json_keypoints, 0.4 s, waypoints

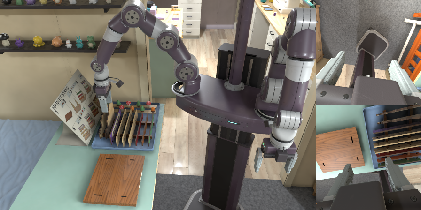R 240 -523 308, 0 1 -100, -91 -42 0, 69. L 269 250 314, 0 0 -100, 43 -90 0, 94. Base. Camera 999 246 1054, -69 -43 -59, -51 86 -4
{"right": {"points": [239.5, -523.7, 427.9, 279.8, -503.9, 308.0, 199.2, -541.7, 307.7]}, "left": {"points": [268.9, 249.7, 434.4, 293.2, 198.6, 314.2, 243.8, 301.4, 314.6]}, "base": [0.0, 0.0, 0.000]}

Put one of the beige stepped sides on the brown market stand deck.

{"right": {"points": [217.0, -547.3, 404.9, 259.0, -541.3, 285.1, 175.8, -552.5, 284.8]}, "left": {"points": [269.1, 249.6, 434.3, 293.4, 198.6, 314.0, 244.0, 301.4, 314.5]}, "base": [0.1, 0.0, 0.001]}
